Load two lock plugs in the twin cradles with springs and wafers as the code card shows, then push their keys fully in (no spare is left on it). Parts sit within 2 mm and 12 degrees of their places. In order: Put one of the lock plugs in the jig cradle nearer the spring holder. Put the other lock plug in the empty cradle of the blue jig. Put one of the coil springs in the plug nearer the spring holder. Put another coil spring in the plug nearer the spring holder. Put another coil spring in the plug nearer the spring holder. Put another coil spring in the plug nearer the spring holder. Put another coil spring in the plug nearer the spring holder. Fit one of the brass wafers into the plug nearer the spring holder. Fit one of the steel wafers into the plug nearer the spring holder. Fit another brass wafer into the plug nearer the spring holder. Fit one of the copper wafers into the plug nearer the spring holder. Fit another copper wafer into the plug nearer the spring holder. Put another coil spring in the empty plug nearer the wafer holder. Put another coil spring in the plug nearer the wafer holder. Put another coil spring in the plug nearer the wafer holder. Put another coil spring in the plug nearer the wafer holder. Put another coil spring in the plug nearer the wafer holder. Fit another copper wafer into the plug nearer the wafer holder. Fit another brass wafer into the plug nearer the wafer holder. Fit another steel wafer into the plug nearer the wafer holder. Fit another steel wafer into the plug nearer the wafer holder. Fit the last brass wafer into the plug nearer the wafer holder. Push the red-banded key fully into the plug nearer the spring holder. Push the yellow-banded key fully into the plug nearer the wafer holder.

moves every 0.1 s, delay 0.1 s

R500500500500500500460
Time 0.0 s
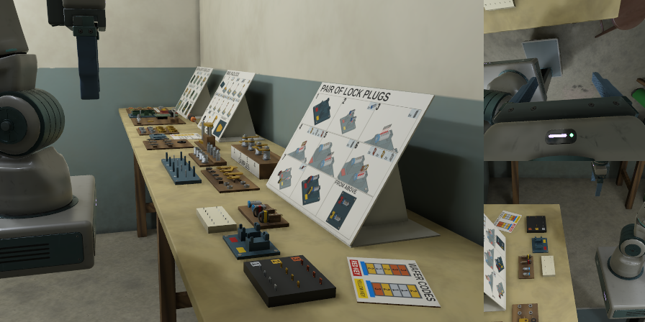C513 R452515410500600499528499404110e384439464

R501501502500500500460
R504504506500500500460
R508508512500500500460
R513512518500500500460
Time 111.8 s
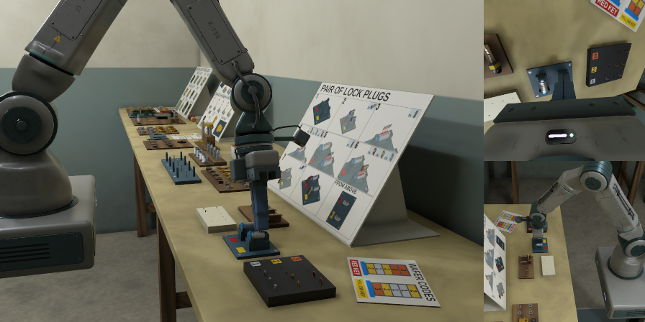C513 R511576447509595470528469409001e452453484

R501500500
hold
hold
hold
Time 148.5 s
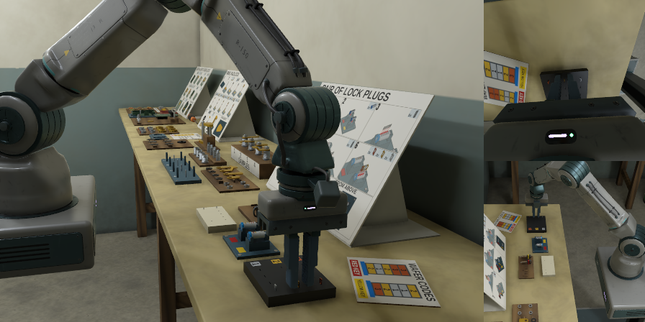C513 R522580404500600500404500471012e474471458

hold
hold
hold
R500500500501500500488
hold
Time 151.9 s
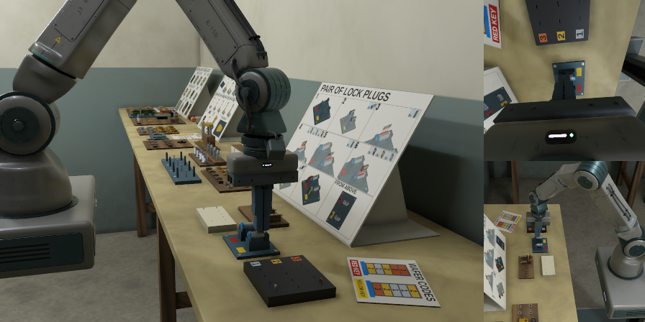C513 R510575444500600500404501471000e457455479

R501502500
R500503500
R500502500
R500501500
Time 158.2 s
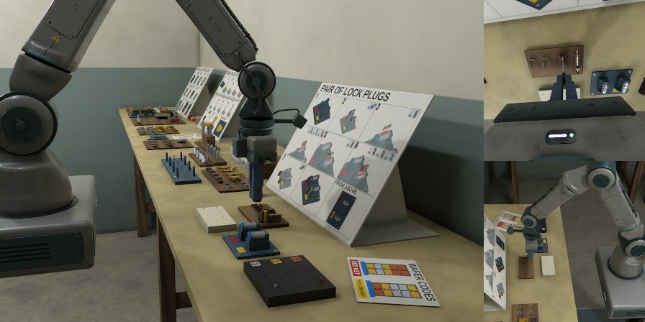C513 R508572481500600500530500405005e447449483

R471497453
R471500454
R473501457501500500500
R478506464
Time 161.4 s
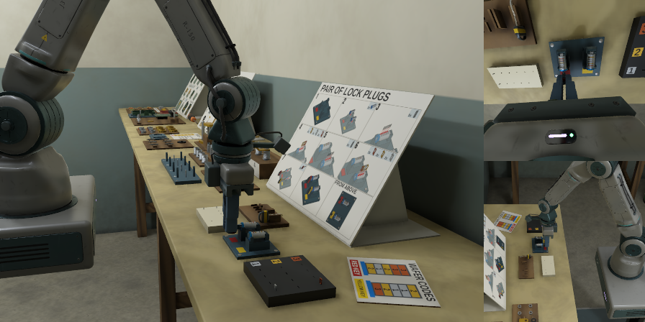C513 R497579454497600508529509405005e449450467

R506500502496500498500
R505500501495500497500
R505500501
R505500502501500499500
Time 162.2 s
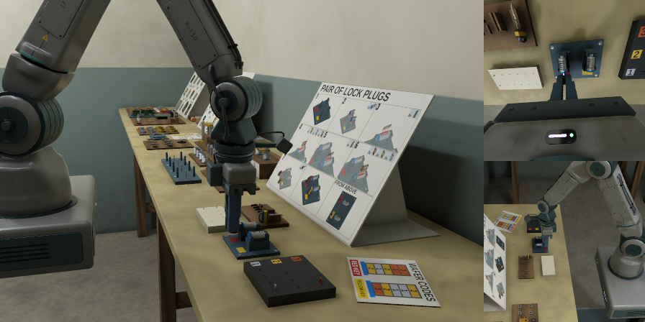C513 R497579454496600508529508405005e450450467

R501500500493500496500
hold
hold
hold
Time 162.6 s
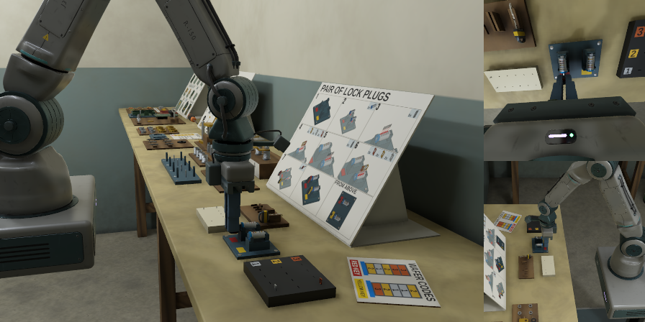C513 R497579454500600502529502404005e448449470

R501500501499500500513
hold
hold
hold
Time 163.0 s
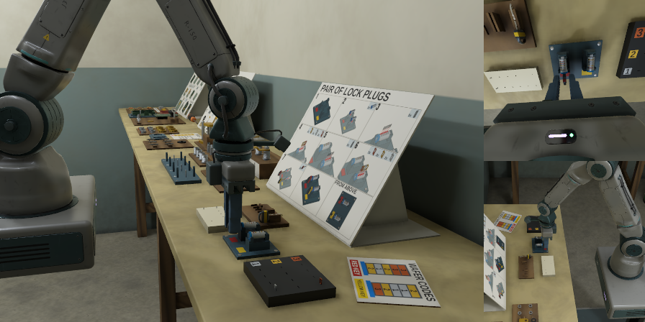C513 R498579455500600501530501404018e448449470

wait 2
R500496500
R500490500
R502482503
R505478508
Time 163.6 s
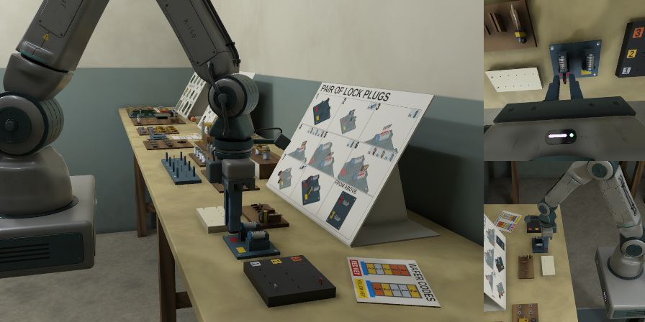C513 R498576455500600501529501404018e446448471

R514483520
R522491533
R527498541
R526501540499500500500
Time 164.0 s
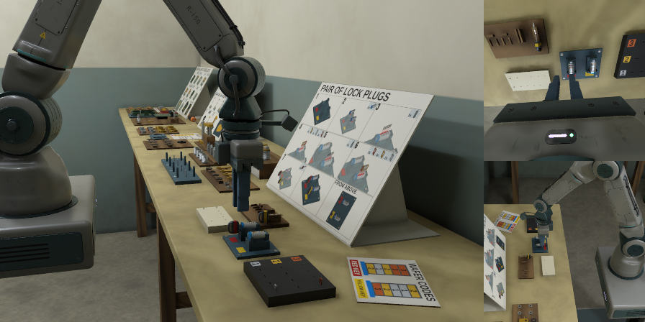C513 R503570462500600501529501404018e444447474

R520507531
R514513521
R507515510
R503512504
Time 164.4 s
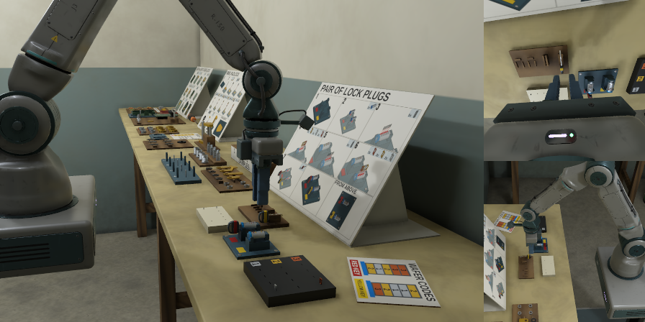C513 R512574475499600500529500404018e452452481

R500507500
hold
R500500500
hold
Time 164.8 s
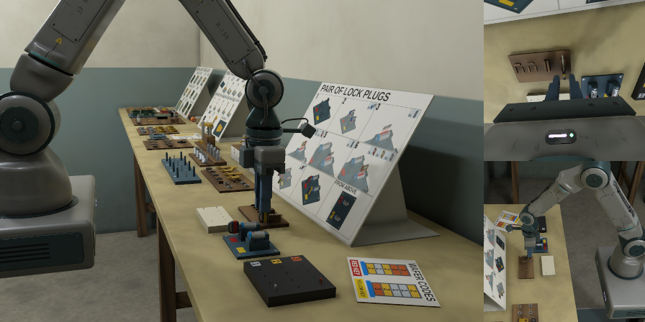C513 R512576476500600500529500404018e453453481

hold
hold
R500503499
R500506500
R500510500
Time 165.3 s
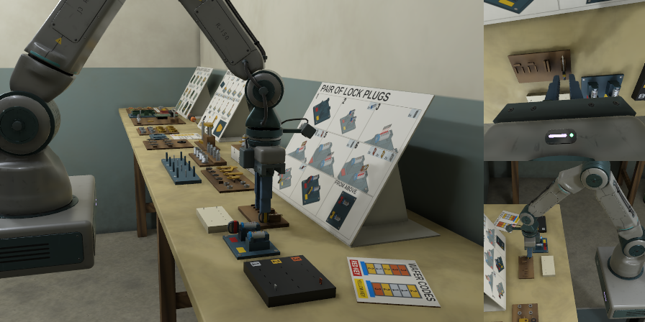C513 R512577476500600500529500404018e453453481

R500511500
R500509500
R500506500
hold
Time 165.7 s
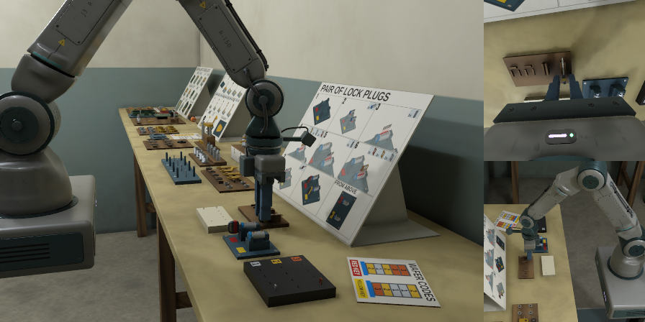C513 R512581476500600500529500404018e456455481

R500501500
hold
hold
R500500500500500500482
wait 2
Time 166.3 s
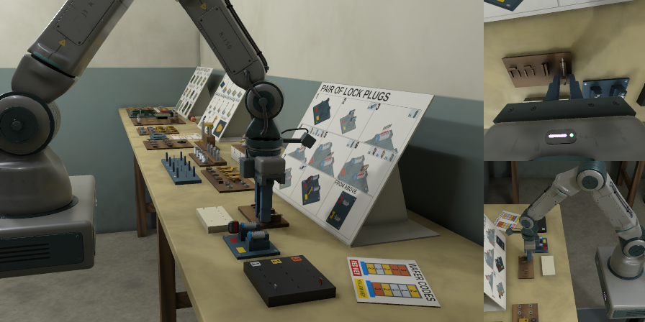C513 R512581476500600500529500404009e456455481

hold
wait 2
R500495500
R500488500
R499478499
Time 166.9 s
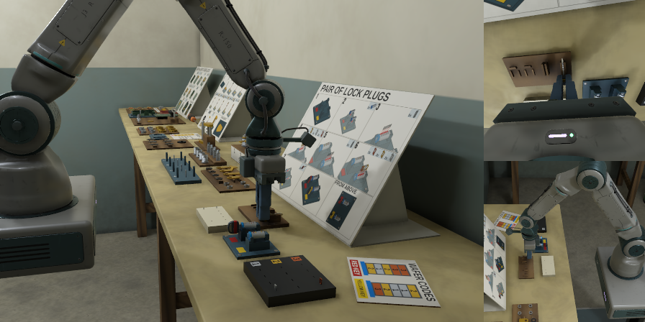C513 R512579476500600500529500404005e455454481

R497473494
R489476479
R481485464
R475493453
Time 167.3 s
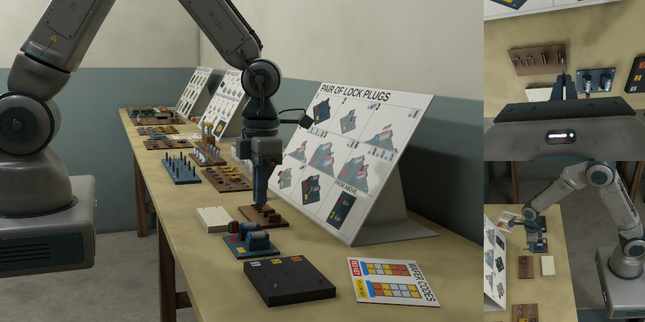C513 R509571471500600500529500404005e449450479

R473497450
R473500450
R475501453500500500500
R479506461
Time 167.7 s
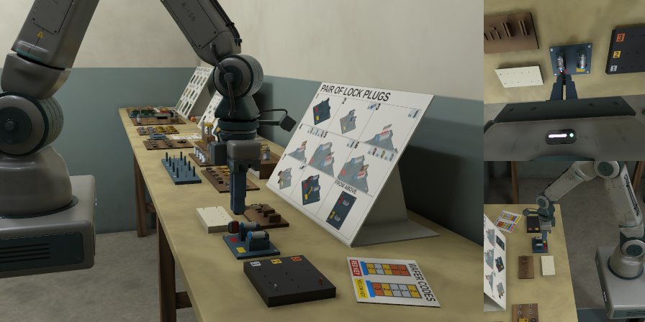C513 R499570451500600501529501404005e443446470

R484511469e504502490
R491518482
R498520493
R501517500
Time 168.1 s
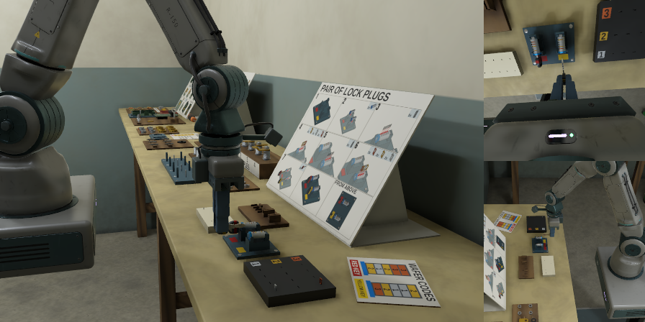C513 R493575440500600501529501404005e444447465

R503510502
R502505501
hold
R500500500
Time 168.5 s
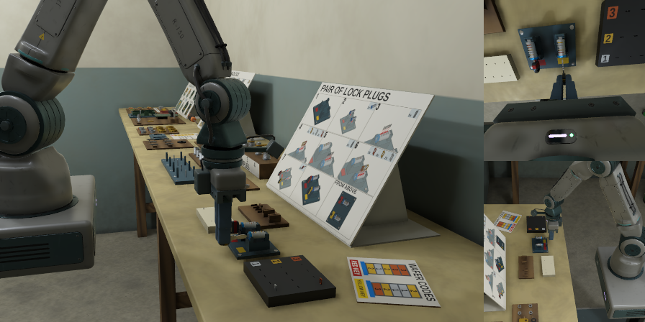C513 R494579441500600500530500404005e448449465

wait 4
R501500500
R503500501
R505500502
R506500502
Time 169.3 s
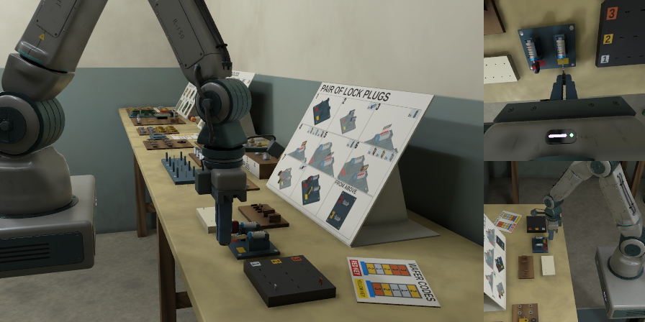C513 R494579441500600500530500404005e448449465

R506500502
R506500501
R506500502501500500500
R506500502
